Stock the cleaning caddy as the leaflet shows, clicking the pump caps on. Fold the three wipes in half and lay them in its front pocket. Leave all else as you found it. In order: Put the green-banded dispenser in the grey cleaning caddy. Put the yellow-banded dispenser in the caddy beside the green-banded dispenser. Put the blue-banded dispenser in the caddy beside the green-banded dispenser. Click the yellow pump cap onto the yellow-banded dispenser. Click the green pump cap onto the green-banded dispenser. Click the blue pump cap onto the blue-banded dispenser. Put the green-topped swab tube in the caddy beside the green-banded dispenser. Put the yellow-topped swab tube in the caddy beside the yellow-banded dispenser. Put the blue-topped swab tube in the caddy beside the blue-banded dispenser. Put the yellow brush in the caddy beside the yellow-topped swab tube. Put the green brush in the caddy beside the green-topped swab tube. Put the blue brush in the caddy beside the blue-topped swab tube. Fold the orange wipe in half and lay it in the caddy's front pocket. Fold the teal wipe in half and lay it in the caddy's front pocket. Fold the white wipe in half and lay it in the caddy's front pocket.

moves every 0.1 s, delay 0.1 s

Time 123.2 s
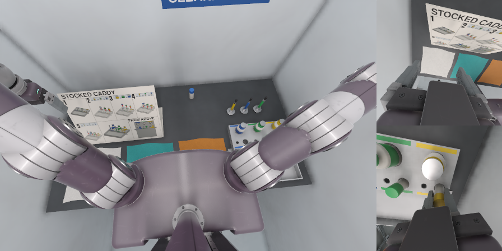C566 R624700321500600500591500542026e602578307 L373633322500600500599500510094e419539285 E494566

R500505499
R500505499
R500504499
R500504499
R500504499
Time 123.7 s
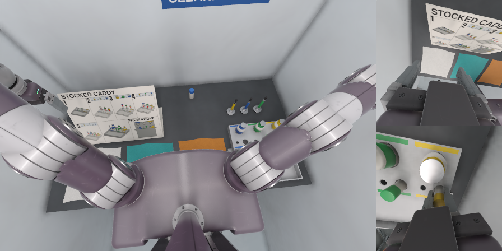C566 R624703321500600500591500542026e602580307 L373633322500600500599500510094e419539285 E494566

R500499499
hold
hold
hold
hold
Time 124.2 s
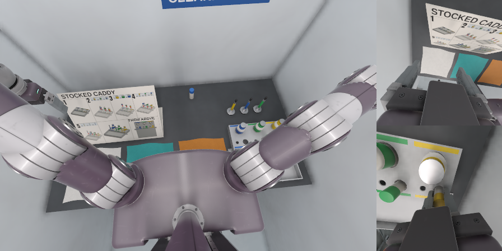C566 R624703321500600500591500542026e603581307 L373633322500600500599500510094e419539285 E494566

hold
R500499499500500500518
hold
hold
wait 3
R499492499
